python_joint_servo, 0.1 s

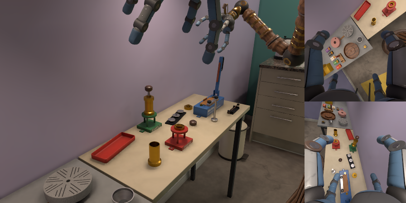R joints 94 35 -57 118 93 -99 70, 541 -423 479, 45 70 -55, 64 -68 -36, 174, tips 0 -97 179, 97 0 179, 0 97 179, -97 0 179. L joints -17 99 74 147 -90 -110 -42, 396 472 586, 43 -4 -90, -7 -100 1, 195, tips 0 110 179, 110 0 179, 0 -110 179, -110 0 179. Torso joints 562. Base. Camera 169 958 627, 44 -82 -36, -88 -47 -1
right.servo_j([1.633, 0.614, -0.988, 2.063, 1.623, -1.734, 1.216])
right.gripper.move(0.174)
right.move_thumb(0.000, -0.097, 0.179)
right.move_index(0.097, 0.000, 0.179)
right.move_middle(0.000, 0.097, 0.179)
right.move_ring(-0.097, 0.000, 0.179)
left.servo_j([-0.297, 1.728, 1.291, 2.564, -1.569, -1.913, -0.733])
left.gripper.move(0.195)
left.move_thumb(0.000, 0.110, 0.179)
left.move_index(0.110, 0.000, 0.179)
left.move_middle(0.000, -0.110, 0.179)
left.move_ring(-0.110, 0.000, 0.179)
torso.move(0.562)
base.move(0.000, 0.000, 0.000)

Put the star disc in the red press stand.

right.servo_j([1.643, 0.560, -1.057, 2.039, 1.536, -1.711, 1.142])
right.gripper.move(0.160)
right.move_thumb(0.000, -0.092, 0.179)
right.move_index(0.086, 0.000, 0.179)
right.move_middle(0.000, 0.086, 0.179)
right.move_ring(-0.086, 0.000, 0.179)
left.servo_j([-0.301, 1.727, 1.291, 2.566, -1.568, -1.913, -0.731])
